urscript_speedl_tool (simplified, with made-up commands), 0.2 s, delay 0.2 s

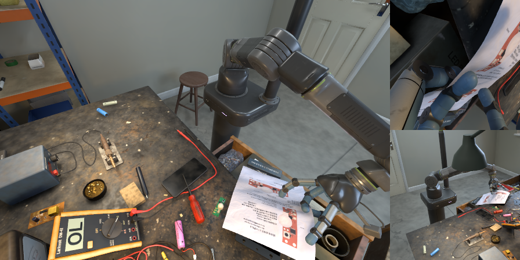R 296 504 193, -62 78 -12, -67 -44 61, 40, tips 0 1 140, 115 0 128, 0 57 147, 16 3 118. Camera 532, 1 70 71, 100 -1 0

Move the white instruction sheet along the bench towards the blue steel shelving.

speedl(in_tool([0.068, 0.208, -0.123, 0.02, -0.18, -0.09]), a=5)
rq_move(212)
set_thumb([0.000, 0.000, 0.000])
set_index([0.000, 0.000, 0.000])
set_middle([0.000, 0.000, 0.000])
set_ring([0.000, 0.000, 0.000])
